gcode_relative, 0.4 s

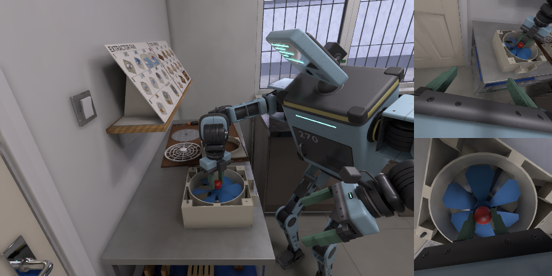R 571 -100 102, 0 0 -100, -99 -13 0, 35. L 551 259 219, 47 -61 -64, -79 -61 1, 110. Base. Camera 910 455 606, -44 -79 -43, -86 51 -6

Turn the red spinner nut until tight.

T1 G91 G1 X0.2 Y0.9 Z0.0 A0.0 B0.0 C0.0 S49.9
